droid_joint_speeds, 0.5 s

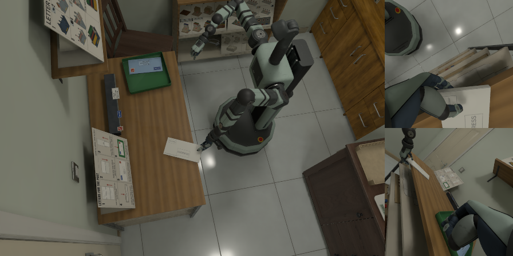R joints 96 83 94 129 40 2 -80, 467 -221 958, 28 22 -94, 74 58 35, 0, tips 18 37 67, 14 40 105, 5 36 62, -8 33 55. L joints 130 6 -16 111 -8 11 -170, 540 358 827, 87 31 -40, 35 19 92, 32, tips 12 -16 104, 18 -61 105, 4 -61 105, -10 -62 103. Torso joints 655. Base. Camera 814 878 2589, -14 -35 -93, -98 19 7

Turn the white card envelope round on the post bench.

[0.00, 0.00, 0.00, 0.00, 0.00, 0.00, 0.00, 1.00, 0.000, 0.000, 0.000, 0.000, 0.000, 0.000, 0.000, 0.000, 0.000, 0.000, 0.000, 0.000, 0.06, -0.04, 0.01, 0.21, 0.00, 0.14, 0.01, 0.60, 0.000, 0.000, 0.000, 0.000, 0.000, 0.000, 0.000, 0.000, 0.000, 0.000, 0.000, 0.000, 0.000, 0.000, 0.000, 0.000]
